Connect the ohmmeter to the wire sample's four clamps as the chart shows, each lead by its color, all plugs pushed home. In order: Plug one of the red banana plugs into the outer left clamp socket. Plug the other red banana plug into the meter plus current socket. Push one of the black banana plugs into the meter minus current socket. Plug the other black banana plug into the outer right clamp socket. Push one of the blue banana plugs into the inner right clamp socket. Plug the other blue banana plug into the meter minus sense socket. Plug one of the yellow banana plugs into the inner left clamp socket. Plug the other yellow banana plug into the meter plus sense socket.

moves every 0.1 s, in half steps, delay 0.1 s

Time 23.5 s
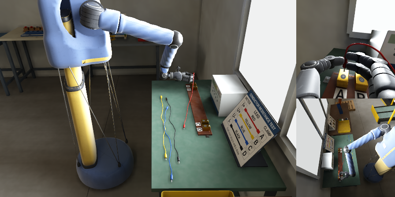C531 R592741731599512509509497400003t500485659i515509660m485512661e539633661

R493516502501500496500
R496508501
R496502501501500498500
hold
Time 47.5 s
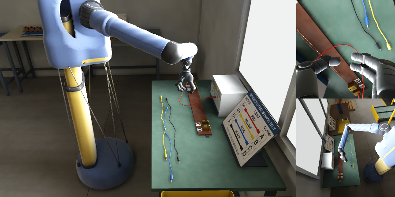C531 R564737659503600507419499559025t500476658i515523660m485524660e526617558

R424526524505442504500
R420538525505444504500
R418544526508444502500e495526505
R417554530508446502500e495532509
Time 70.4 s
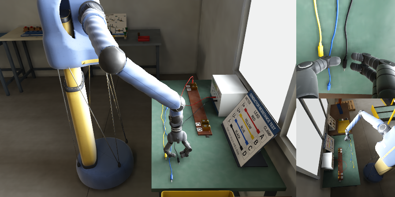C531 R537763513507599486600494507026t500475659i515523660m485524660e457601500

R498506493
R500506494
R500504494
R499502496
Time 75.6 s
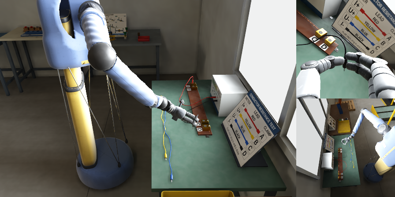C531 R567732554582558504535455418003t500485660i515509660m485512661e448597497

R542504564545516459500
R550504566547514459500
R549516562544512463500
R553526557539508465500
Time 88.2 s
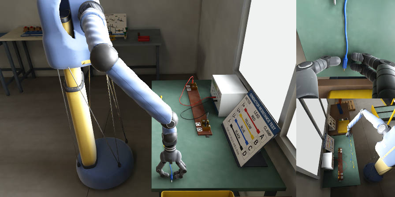C531 R525766478506599486600494497025t500475659i515523660m485523660e449597497

Rt500505500i500495500m500496500
R499496502
Rm500496500
Rt500503500i500495500m500496500
Rt500503500i500496500m500496500
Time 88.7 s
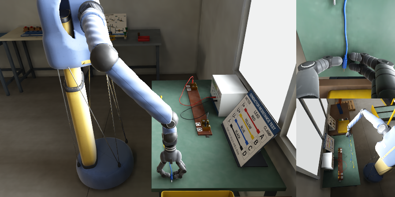C531 R525766478506599486600494497016t500480659i515519660m485519660e449597497

Rt500503500i500496501m500496501
Rt500503500i500496501m500496501
Rt500504500i500495500m500495500
R498496501t500504500i500495500m500495500
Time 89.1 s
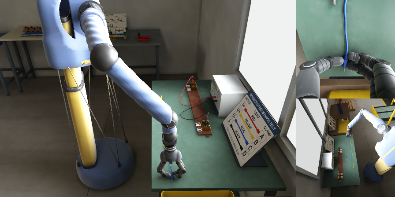C531 R525766478506599486600494497008t500483659i515514660m485515661e449597497

Rt500499500i500495500m500494500
Rt500502498i500498499m500498499
Rt500504497i500497498m500497498
hold
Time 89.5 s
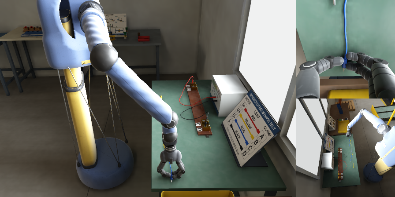C531 R525766478506599486600494497005t500484659i515511660m485511661e449596497

hold
R498484501
R498470501
R498452501
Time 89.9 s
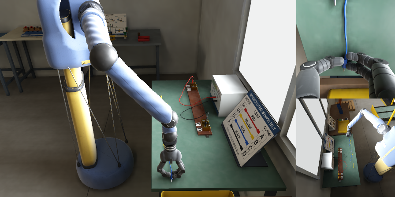C531 R525764478506599486600494497004t500484659i515511660m485512661e448596497

R500438506500502500500
R509428526500510492500
R523428552502518480500
R534432576504528470500
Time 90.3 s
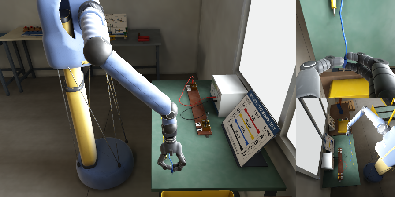C531 R527752482509598485599489492004t500484659i515511660m485512661e444588495

R541440591506532464500
R545446598509534461500
R546452600511536460500
R548458601514536458500
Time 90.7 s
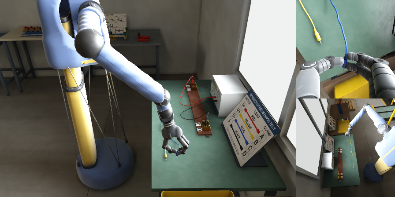C531 R536740501531594485589466469004t500484659i515511660m485512661e437580494

R547464605516534457500
R549472607519534455500
R548480609521532454500
R550490610525530455500
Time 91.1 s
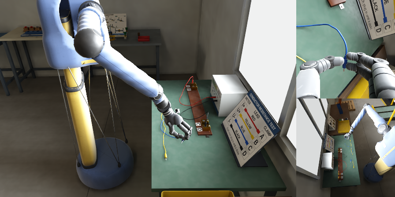C531 R547733522554583485564448443004t500484659i515511660m485512661e436579493

R550496608528530454500
R550502608528528454500
R549504607530526454500
R549504607532524453500
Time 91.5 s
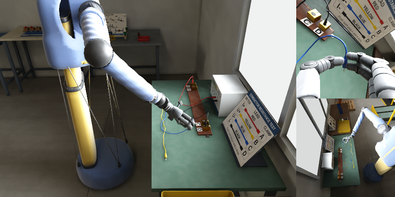C531 R559732545574566486532447422004t500484658i515511660m485512661e444591495

R549504607534522454500e572624539
R547504605533520455500e575634550
R550502603533518455500e572640560
R548508601533514455500e565648571
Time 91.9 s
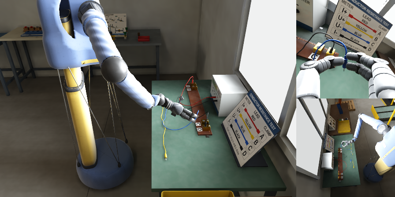C531 R570732567589545487505463407004t500484658i515511660m485512661e458614502

R551510600536512454500e560650582
R552518589533510457500e552642588
R552526579527508464500e538630586
R548534551517504476500e514604566
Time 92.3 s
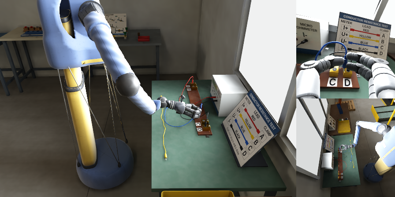C531 R582734586597521488490489401004t500484658i515511660m485512661e470641517

R536540521508502488500e501568542
R522532502
R513520499
R506508502
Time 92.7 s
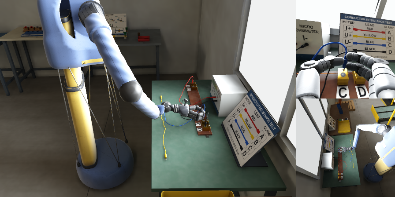C531 R589741590598514488488495401004t500484658i515511660m485512661e472657527

R501502502
R499500502
hold
hold
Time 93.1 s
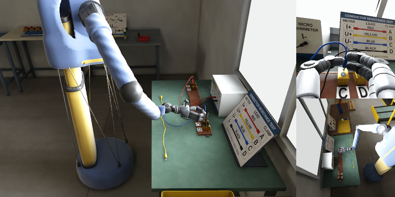C531 R590743591598514488488495401004t500484658i515511660m485512661e472658528

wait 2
R493500502
R489502503
R491504504
R495504503
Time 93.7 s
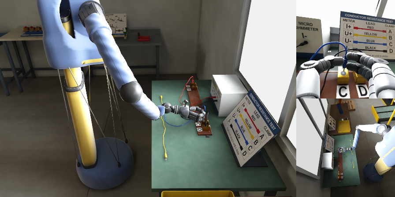C531 R589743591598514488488495401004t500484658i515511660m485512661e472658528

R499506502
R501506502
R504504501
R504502501
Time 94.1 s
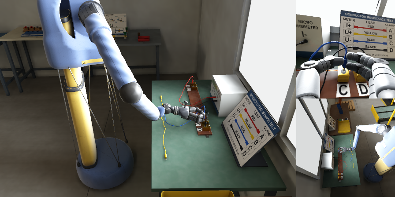C531 R589745591598514488488495401004t500484658i515511660m485512661e472659529

R500502500
R496504501
R496504501
R495502503
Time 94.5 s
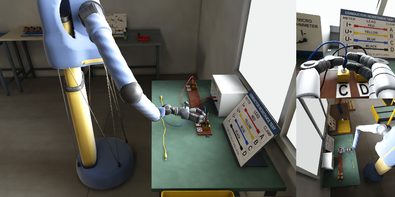C531 R590746590598514488488495401004t500484659i515511660m485512661e472660530

R498500501
Rt500505498i500496498m500496498
R498498501
Rt500506497m500495497
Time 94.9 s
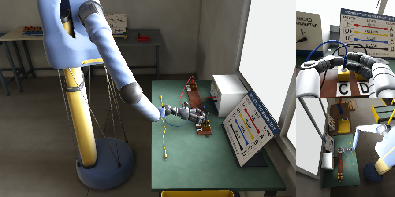C531 R590747591598514488488495401004t500484659i515511660m485512661e471661530

hold
R498498501
R498500501t500507496i500495497m500494497
hold
R498500501t500508496i500494497
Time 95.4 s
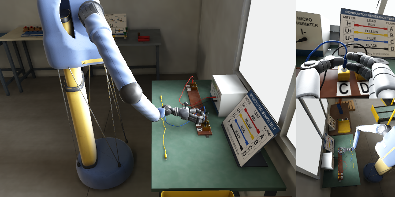C531 R590747591598514488488495401004t500485659i515511660m485512661e471661530

R498502501t500509495m500493496
hold
R498502501t500510495i500493497m500492496
hold
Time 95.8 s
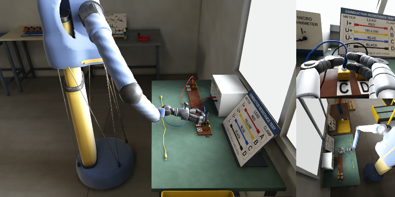C531 R590748591598514488488495401004t500485659i515510660m485512661e471661530

R498500501t500511494i500492496m500491495
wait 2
Rt500512493i500491495m500489494
hold
R498502501t500513492i500490495
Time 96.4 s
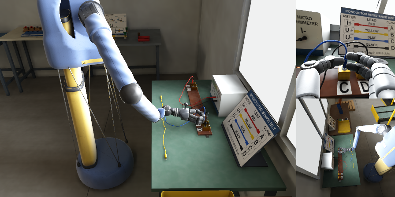C531 R590749591598514488488495401003t500485659i515510660m485512661e471662531

R498508501
R498510501
R498512501
R498512501e506504508
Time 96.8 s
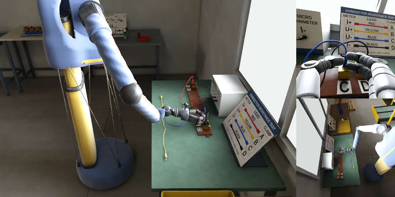C531 R590749591598514488488495401003t500485659i515510660m485512661e471662531

R498510501
hold
hold
R496500501
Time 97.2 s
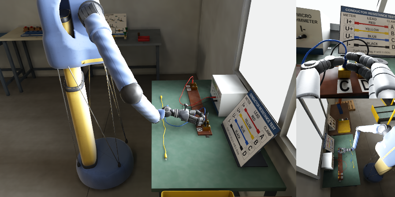C531 R590751591598514488488495401003t500485659i515510660m485512661e472663532

R498498501
R498496501
R498494501
hold
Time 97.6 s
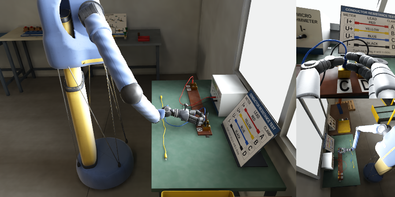C531 R590750591598514488488495401003t500485659i515510660m485512661e472662531

hold
Rt500512492i500492495m500490494
R498496501t500504497i500500498m500498497
Rt500495499i500509500m500507499
R496496501t500492500i500510500m500510500
Rt500491500i500511500m500510500
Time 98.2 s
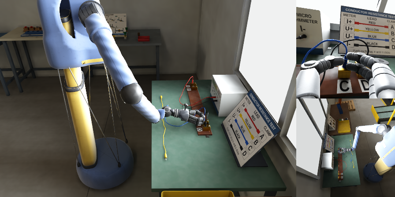C531 R590750591598514488488495401005t500484658i515512660m485513660e472662532

Rt500495500i500506500m500505500
R497498503
hold
hold
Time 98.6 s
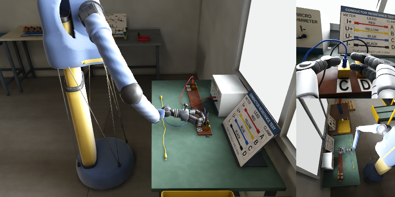C531 R590750591598514488488495401023t500476658i515522660m485522660e472662531

hold
R498490501t500505500i500496500m500496500
R498484499502500499500t500506500i500495500m500495500
hold
Rt500504500i500495500m500495500
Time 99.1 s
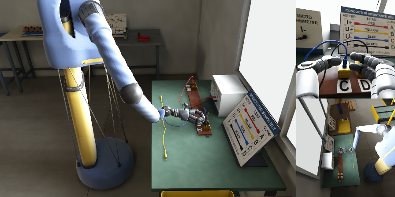C531 R589749591598514488488496401017t500480658i515519660m485519660e472662531

Ri500495500m500495500
R498496501t500503500i500495500m500495500
Rt500503500i500495500m500495500
Rt500499500i500495500m500495500
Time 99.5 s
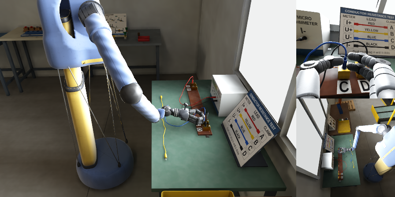C531 R589749591598514488488496401007t500484659i515514660m485513660e471662531

Ri500495500m500500501
Rt500502499i500499500m500498499
Rt500508497i500497498m500495497
Rt500513494i500493496m500491495
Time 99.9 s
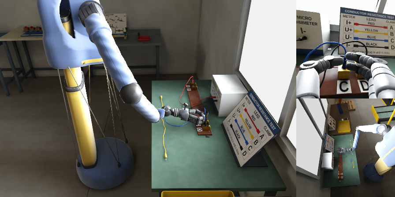C531 R589749590598514488488496401004t500483659i515509660m485511661e471662531

Rt500514492i500491495m500489494
Rm500488494
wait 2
R498500501t500514491
R498504501
R498508501
R498512501
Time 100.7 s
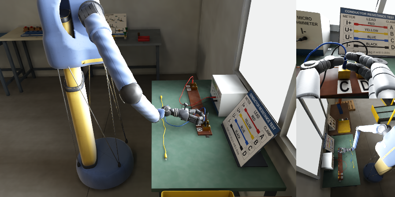C531 R589749591598513488488497401003t500484659i515509660m485512661e471662531

R498514501
R497514503
hold
R495510503
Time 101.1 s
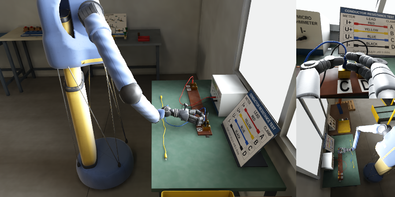C531 R590750591598513488488497401003t500484659i515509660m485512661e471663532

hold
hold
R495510503
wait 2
R495512503
hold
R495510503
hold
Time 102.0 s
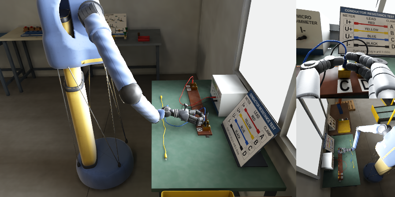C531 R590750591598513488488497401003t500484659i515509660m485512661e471663532

hold
R495504503
R495498503
R495496503
R495494503
hold
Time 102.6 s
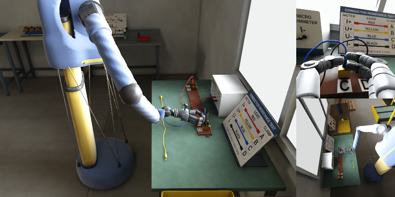C531 R589750591598514488488497401003t500484659i515509660m485512661e471663531

hold
Rt500513492i500492495m500489494
R497496503500500500500t500505495i500500497m500498496
Rt500496499i500510500m500507499
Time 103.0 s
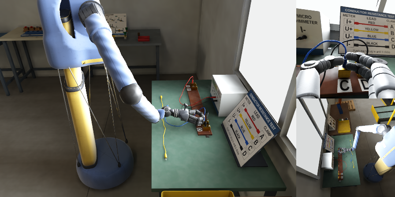C531 R589750591598514488488497401003t500484659i515509660m485512661e471663531

R495496503t500492501i500510500m500510499
Rt500490502i500512501m500510500
R496498501t500495500i500506500m500505500
Ri500503500
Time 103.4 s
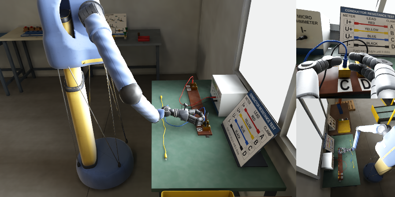C531 R589750591598514488488497401019t500478660i515519660m485520660e471663531

R498498501
hold
hold
R480492505500500506500i500501500m500501500e501484488
R459484507501500513500e494468471
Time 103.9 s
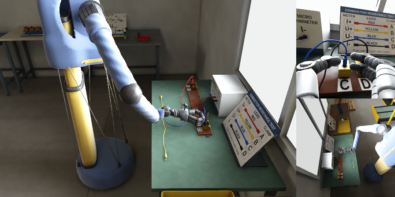C531 R589750591598514488488497401022t500476658i515522660m485522660e471663531

R433474508502502521500e482450453
R413470513502500530500e474436445
R401464518494496536500e476420439
R400464522485492539500e479414442
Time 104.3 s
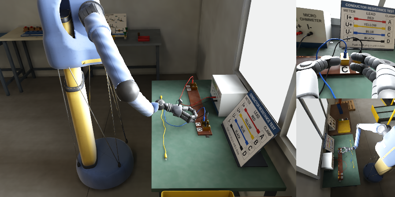C531 R574746593594531488489495401023t500476658i515522660m485523660e468653523

R421470523471484537500
R447476525462474533500
R464482525456468529500
R473482523455466527500
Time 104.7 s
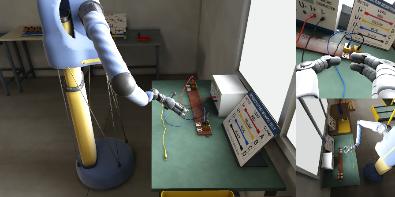C531 R559741597585552489505472404023t500476658i515522660m485523660e465639514

R476486524456464525500
R479486523458462523500
R481488524459462521500
R483488522459460521500
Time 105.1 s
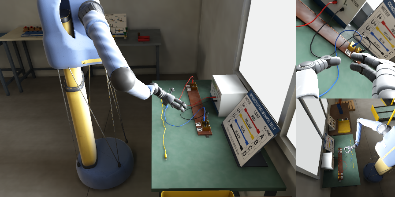C531 R554739602578562492534447423023t500476658i515522660m485523660e465631510

R485490523460458522500
R486488521461458520500e511456491
R486490521463456521500
R485492523463454521500
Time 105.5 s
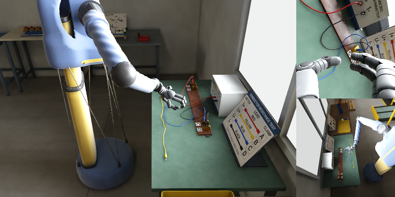C531 R551738606571571494561435456023t500476658i515522660m485523660e467624509

R483492522465454519500
R483492522465452519500
R484494520467452520500
R486494521467452520500
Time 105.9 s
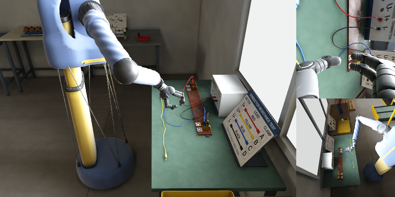C531 R548737611562578497578437497023t500476658i515522660m485523660e470620509

R488494521470450518500
R487496523472450519500
R485496523472448517500e532492518
R485496523472448517500
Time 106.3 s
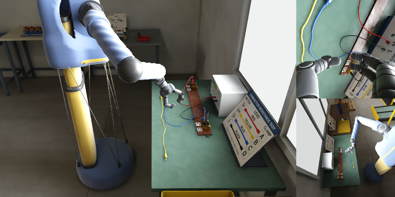C531 R545737615553585500578451538023t500476658i515522660m485523660e475619511

R488498521475448516500
R487500523477446516500
R485500523477446514500
R485500523479446515500
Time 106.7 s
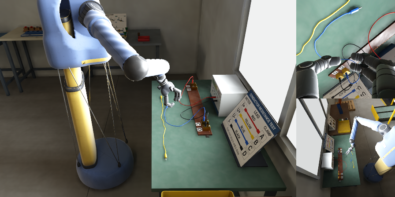C531 R542737620543590504560469574023t500476658i515522660m485523660e481618514

R485502523482444513500
R487504523482444513500
R486506521484444512500e525494515
R486508521486444513500e523496515
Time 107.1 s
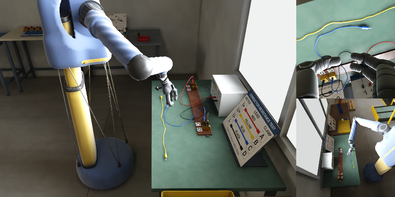C531 R539738624532594506527484595023t500476658i515522660m485523660e486619518

R486510521487442511500e519502514
R485510523488442511500e519504514
R485510523491442510500e519500514
R486512521493442510500e517502513
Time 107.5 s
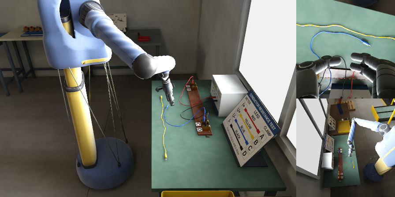C531 R536741629521597509485494599023t500476658i515522660m485523660e491619521

R484516520493442510500
R485516523495442509500
R485516523498442508500
R486518521500442508500
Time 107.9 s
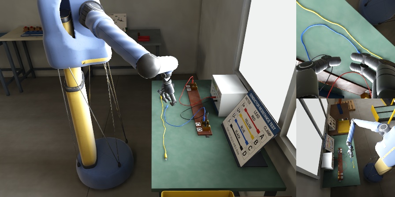C531 R533745633510599512445495584023t500476658i515522660m485523660e495621525

R487520523502440507500
R487522525502440507500e521508521
R487526525503442505500e523510523
R488530528505448505500e522514525
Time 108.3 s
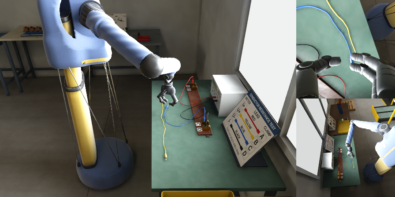C531 R530750638499599515415491552023t500476658i515522660m485523660e499623529

R490538528505462504500e520520526
R494540529504478501500e516526525
R496532522
R498520514500498500500
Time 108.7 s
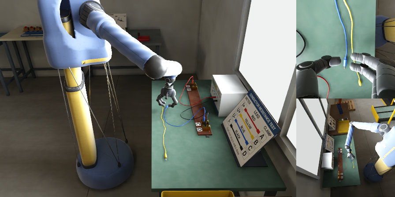C531 R529758644493598517405488530023t500476658i515522660m485523660e504627535

R498508508
R497502503
hold
R498498501
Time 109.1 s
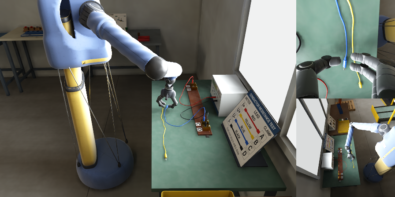C531 R529761645493598517405488530023t500476658i515522660m485523660e505629537

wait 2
R499500504
R502502507
R502504507
R502506509
